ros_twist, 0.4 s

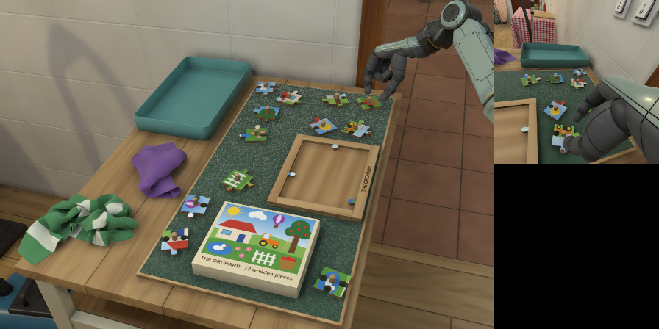R 562 -72 963, 0 41 -91, 100 -1 0, 16, tips 19 31 149, 20 81 150, 8 53 90, -13 48 80. Camera -191 860 1674, 64 -44 -62, -60 -80 -6

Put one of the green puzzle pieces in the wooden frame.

twist: {linear: {x: 0.094, y: -0.098, z: -0.060}, angular: {x: -0.01, y: 0.00, z: -0.79}}
gripper: {position: 0.016}
thumb: {thumb_x: 0.000, thumb_y: 0.000, thumb_z: 0.000}
index: {index_x: 0.000, index_y: 0.000, index_z: 0.000}
middle: {middle_x: 0.000, middle_y: 0.000, middle_z: 0.000}
ring: {ring_x: 0.000, ring_y: 0.000, ring_z: 0.000}
